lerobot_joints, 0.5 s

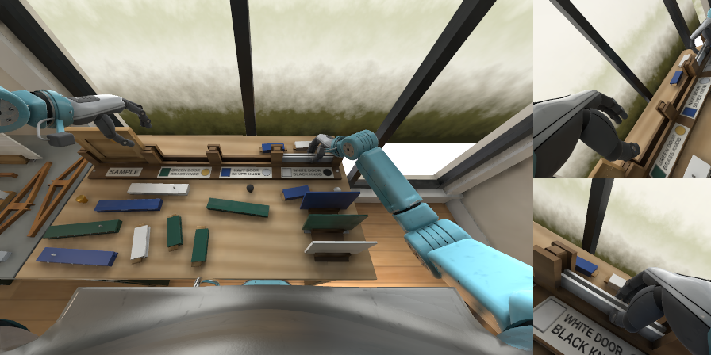R joints 35 24 -29 87 31 -59 31, 584 -175 46, 4 30 -95, 100 0 4, 14, tips 15 31 124, 24 60 125, 7 60 125. L joints 25 67 -6 119 69 -64 10, 487 338 253, 19 -8 -98, -91 37 -21, 48, tips 15 -15 124, 24 -78 126, 6 -78 125. Torso joints 328. Base. Head 0 56. Camera 131 0 572, 56 0 -83, 0 -100 0
{"right_j1.pos": 34.6, "right_j2.pos": 24.5, "right_j3.pos": -29.1, "right_j4.pos": 86.8, "right_j5.pos": 30.8, "right_j6.pos": -58.5, "right_j7.pos": 31.3, "right_grip.pos": 14, "right_thumb_x.pos": 15.3, "right_thumb_y.pos": 31.4, "right_thumb_z.pos": 123.7, "right_index_x.pos": 23.9, "right_index_y.pos": 60.0, "right_index_z.pos": 125.3, "right_middle_x.pos": 6.7, "right_middle_y.pos": 59.7, "right_middle_z.pos": 125.0, "left_j1.pos": 24.7, "left_j2.pos": 66.9, "left_j3.pos": -5.5, "left_j4.pos": 119.1, "left_j5.pos": 68.8, "left_j6.pos": -64.1, "left_j7.pos": 9.5, "left_grip.pos": 50, "left_thumb_x.pos": 15.5, "left_thumb_y.pos": -15.2, "left_thumb_z.pos": 124.5, "left_index_x.pos": 23.5, "left_index_y.pos": -78.0, "left_index_z.pos": 125.6, "left_middle_x.pos": 6.3, "left_middle_y.pos": -78.4, "left_middle_z.pos": 125.3, "t1.pos": 327.9, "forward.pos": 0.0, "left.pos": 0.0, "turn_left.pos": 0.0, "pan.pos": 0.0, "tilt.pos": 56.0}

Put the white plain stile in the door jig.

{"right_j1.pos": 34.5, "right_j2.pos": 24.4, "right_j3.pos": -29.1, "right_j4.pos": 86.8, "right_j5.pos": 30.7, "right_j6.pos": -58.6, "right_j7.pos": 31.4, "right_grip.pos": 17, "right_thumb_x.pos": 15.3, "right_thumb_y.pos": 30.2, "right_thumb_z.pos": 123.8, "right_index_x.pos": 23.8, "right_index_y.pos": 62.3, "right_index_z.pos": 125.3, "right_middle_x.pos": 6.4, "right_middle_y.pos": 62.0, "right_middle_z.pos": 125.0, "left_j1.pos": 24.8, "left_j2.pos": 66.8, "left_j3.pos": -5.6, "left_j4.pos": 119.1, "left_j5.pos": 68.8, "left_j6.pos": -64.1, "left_j7.pos": 9.5, "left_grip.pos": 50, "left_thumb_x.pos": 15.4, "left_thumb_y.pos": -15.4, "left_thumb_z.pos": 124.5, "left_index_x.pos": 23.6, "left_index_y.pos": -77.8, "left_index_z.pos": 125.6, "left_middle_x.pos": 6.3, "left_middle_y.pos": -78.7, "left_middle_z.pos": 125.2, "t1.pos": 327.7, "forward.pos": 0.1, "left.pos": 0.0, "turn_left.pos": 0.0, "pan.pos": 0.0, "tilt.pos": 56.1}
